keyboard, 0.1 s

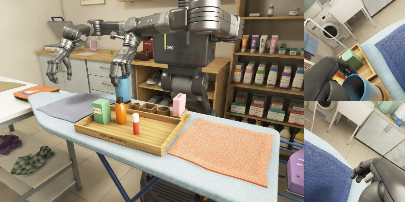R -411 246 900, 5 99 -9, -55 -5 -84, 51, tips 15 14 124, 24 79 125, 7 80 125, -10 40 66, -22 39 60. L -127 231 793, 0 100 0, 45 0 89, 53, tips 15 -11 124, 24 -79 126, 6 -79 125, -10 -42 56, -22 -42 51. Base. Camera 1234, -1 37 93, 100 2 0

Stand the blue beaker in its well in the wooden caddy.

L> f1 j1 x15
